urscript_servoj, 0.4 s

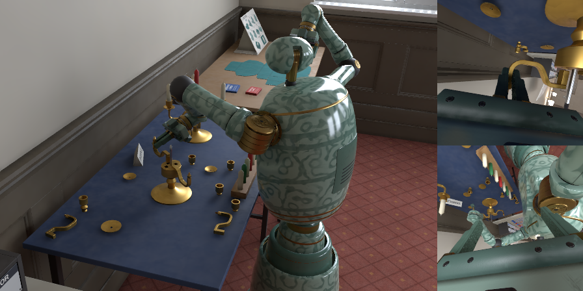R joints 83 92 -16 114 -78 142 86, 255 -332 440, -7 65 -76, -99 -10 1, 110. L joints 121 2 -135 91 -151 135 100, 554 205 158, 29 87 -41, -94 33 4, 8. Torso joints 230. Base. Camera -563 1432 985, 50 -74 -45, -82 -57 3
servoj([1.4423, 1.6117, -0.2709, 1.9871, -1.3606, 2.4798, 1.5071]) # right
rq_move(0) # right
servoj([2.1132, 0.0297, -2.3483, 1.5933, -2.6276, 2.3592, 1.7486]) # left
rq_move(236) # left
set_torso([0.230])
set_base([0.000, 0.000, 0.0000])

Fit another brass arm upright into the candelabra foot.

servoj([2.0872, 0.0205, -2.3570, 1.5782, -2.6340, 2.3571, 1.7620]) # left
rq_move(255) # left
set_base([0.000, 0.000, 0.0002])
